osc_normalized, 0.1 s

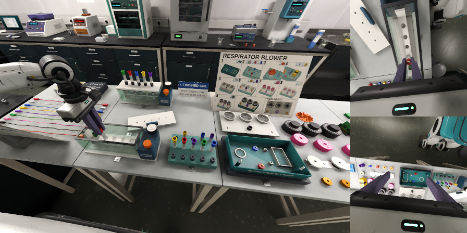R 320 -380 367, 0 0 -100, 0 100 0, 128. L 414 371 111, 0 1 -100, -100 -2 0, 15. Base. Head 9 46. Camera 150 13 516, 69 11 -71, 16 -99 0

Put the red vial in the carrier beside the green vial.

[0.000, 0.000, 0.000, 0.000, 0.000, 0.000, -1.00, -0.001, 0.001, -0.061, 0.000, 0.000, 0.000, 0.79, 0.000, 0.000, 0.000, 0.000, 0.000]
